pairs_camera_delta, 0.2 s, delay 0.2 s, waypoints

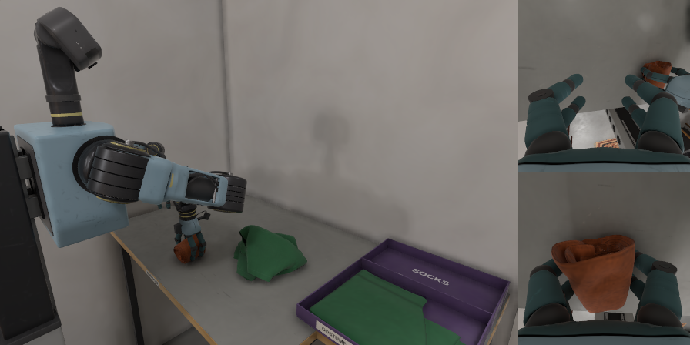R -242 283 1063, 2 96 27, 73 17 -67, 54, tips 18 -37 131, 19 33 131, -19 33 132, -19 -33 132. L -363 127 1193, 21 97 9, 68 -9 -73, 56, tips 18 36 131, 19 -36 131, -19 -36 131, -19 36 131. Base. Camera 574, -3 -96 -27

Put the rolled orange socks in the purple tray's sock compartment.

R: position x=+0 y=-1 z=-1 grip=-17 thumb thumb_x=+0 thumb_y=+9 thumb_z=-1 index index_x=+0 index_y=-8 index_z=-2 middle middle_x=+0 middle_y=-8 middle_z=-2 ring ring_x=+0 ring_y=+8 ring_z=-2 | L: position x=+0 y=+0 z=+0 grip=+1 thumb thumb_x=+0 thumb_y=-1 thumb_z=+0 index index_x=+0 index_y=+1 index_z=+0 middle middle_x=+0 middle_y=+1 middle_z=+0 | base forward=+0 left=+0 turn_left=+0.0
